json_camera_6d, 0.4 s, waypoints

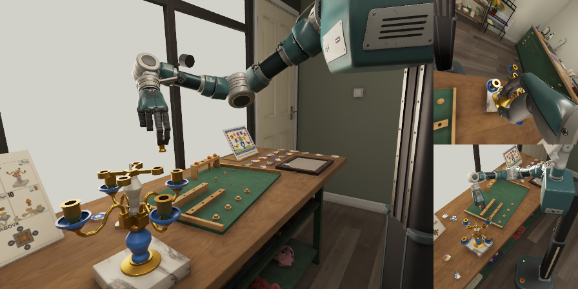R -150 -15 648, 4 98 19, 35 16 -92, 22, tips 14 27 124, 24 63 126, 6 65 125, -10 43 56, -22 42 51. Base. Camera 399, -4 -98 -19
{"arm": {"position": [-0.150, -0.015, 0.648], "rotation": [0.935, -0.104, 0.338, 0.351, 0.160, -0.922], "gripper": 0.022, "thumb": [0.014, 0.027, 0.124], "index": [0.024, 0.063, 0.126], "middle": [0.006, 0.065, 0.125], "ring": [-0.010, 0.043, 0.056], "little": [-0.022, 0.042, 0.051]}, "base": [0.000, 0.000, 0.000]}

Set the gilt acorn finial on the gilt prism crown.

{"arm": {"position": [-0.175, -0.017, 0.552], "rotation": [0.863, -0.130, 0.489, 0.504, 0.145, -0.851], "gripper": 0.007, "thumb": [0.017, 0.044, 0.119], "index": [0.023, 0.054, 0.123], "middle": [0.006, 0.057, 0.122], "ring": [-0.010, 0.043, 0.056], "little": [-0.022, 0.042, 0.051]}, "base": [0.000, 0.000, 0.000]}
